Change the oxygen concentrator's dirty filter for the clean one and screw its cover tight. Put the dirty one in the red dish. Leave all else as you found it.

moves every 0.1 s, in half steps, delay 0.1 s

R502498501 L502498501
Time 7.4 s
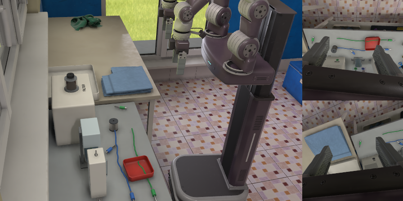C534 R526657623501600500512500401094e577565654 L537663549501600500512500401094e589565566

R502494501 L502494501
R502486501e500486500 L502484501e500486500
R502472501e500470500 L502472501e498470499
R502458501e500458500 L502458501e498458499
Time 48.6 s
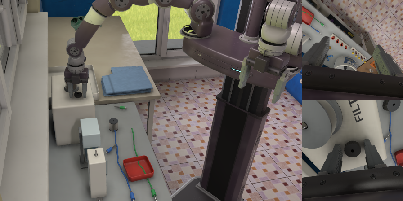C534 R431708553500600500600500507048e476597561 L585628451501600501574500433094e615530498

hold
hold
hold
R504472500
R503446499500510500500
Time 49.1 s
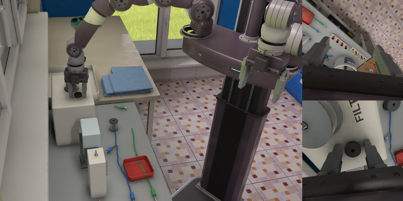C534 R432708553500600500600500507048e476595561 L585628451501600501574500433094e615530498

R502422501500544500500
R502416505500580500522
R491426520500594500500
R477446538500594500500
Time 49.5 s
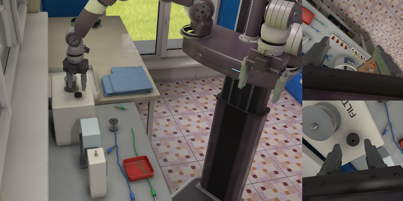C534 R431692553500600500595500469070e479583563 L585628451501600501574500433094e615530498

R464472558498596499500
R457494568498598499500
R464524558500594500500
R476544540500580500500
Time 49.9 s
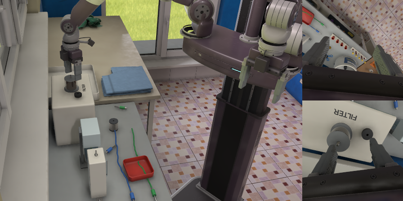C534 R423688565500600499553499415070e476587570 L585628451501600501574500433094e615530498

R490548519500548500500
R500538504502518501500
R503526499
R503514499501500503481
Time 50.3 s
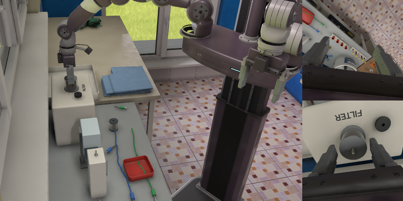C534 R421697568501600500526500403070e474596571 L585628451501600501574500433094e615530498

R503506499
hold
hold
hold
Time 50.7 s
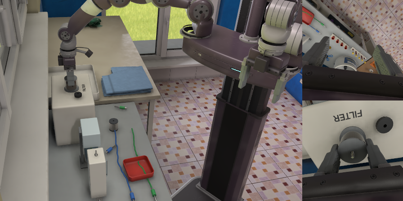C534 R421699568500600500525500403055e474597571 L585628451501600501574500433094e615530498

R504500500500498500494
hold
R504500500500500500500
hold
R504496500
R504482500
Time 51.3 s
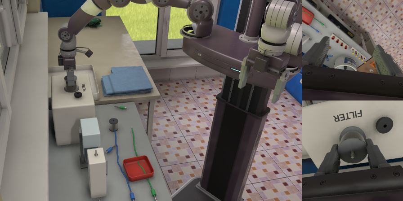C534 R421699568500600500526500403055e474597571 L585628451501600501574500433094e615530498

R502464501
R502446501
R504436500
R504434500
